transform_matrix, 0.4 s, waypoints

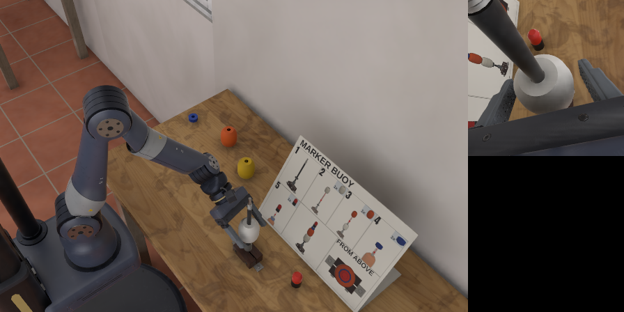R 415 -294 136, 14 -76 -64, -98 -19 0, 80. Base. Camera -56 -819 1302, 40 51 -77, 79 -62 0
matrix: 0.123 -0.982 0.143 0.415 -0.623 -0.188 -0.759 -0.294 0.772 0.004 -0.635 0.136; gripper: 0.080
base: 0.000 0.000 0.000

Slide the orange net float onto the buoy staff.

matrix: 0.162 -0.972 0.172 0.405 -0.647 -0.236 -0.725 -0.218 0.745 0.006 -0.667 0.176
